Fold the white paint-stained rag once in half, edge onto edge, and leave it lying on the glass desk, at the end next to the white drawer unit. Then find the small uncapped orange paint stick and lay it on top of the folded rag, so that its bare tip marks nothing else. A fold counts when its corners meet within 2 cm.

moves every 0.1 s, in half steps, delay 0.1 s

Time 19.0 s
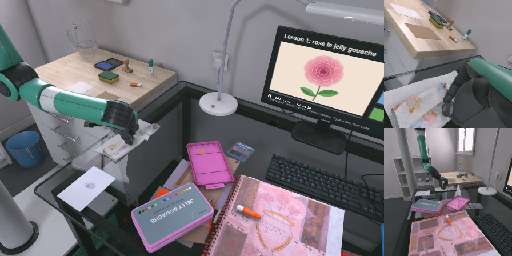C539 R439662433500600509503491600000t522546652i525568654m509554584

R500500531t500448500i497549501m500500504
R500504531497500499500t501452497i499541497m500500503
R500506531497500499500t502462494i500524496m500501505
R500504531t501474492
R500502531500500500500t501484494
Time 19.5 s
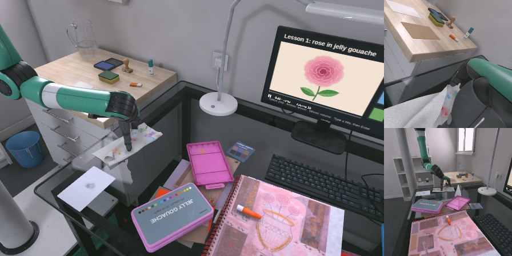C539 R440662441500600505502495600084t522485652i522625654m509554591

R500500531t499502501
R500498531t499511504
R500498526t499512505
R500498519497502499500
R500496512493502500500
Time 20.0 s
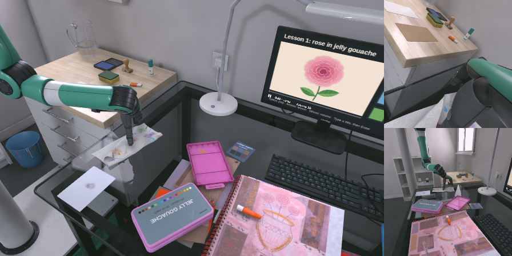C539 R440662449500600505503495600084t521487652i522627654m509555593

R500492512491500501500
R501488516491498501500
R500474512
R500462504
R500472500
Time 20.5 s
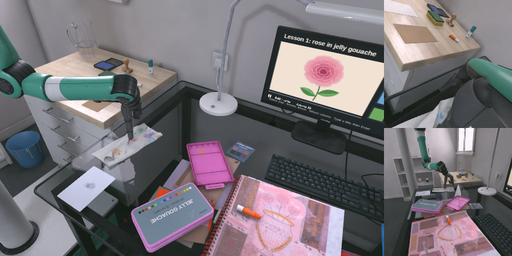C539 R440658452500600498502502600082t521488652i522627654m509555593

R500490500500500500500
hold
hold
R493498485499498498500t500507501i500491501
R484494467500496496500t500513501i500486501
R470492443502492492500i500486500
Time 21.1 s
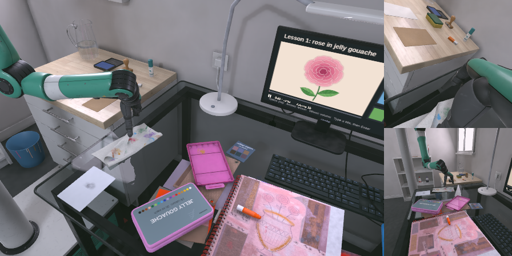C539 R439655450501600498502502600080t521489653i522625654m509555593

R457492423500488488500i500489500
R450496408499486487500i500495500
R448504405499484487500t500502498i500495500
R454514418500486488500t500508499
R464520435499490491500t500502500i500496500
